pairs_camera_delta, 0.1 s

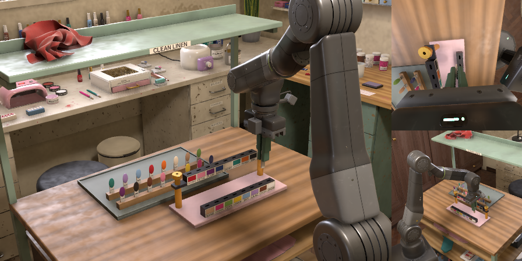R 182 68 1334, 2 92 39, 59 31 -75, 5. Base. Camera 706, -3 -92 -39

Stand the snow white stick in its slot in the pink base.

position x=+17 y=+22 z=+8 rotation rx=+0.1 ry=+0.1 rz=-0.2 grip=-5 | base forward=+0 left=+0 turn_left=+0.0
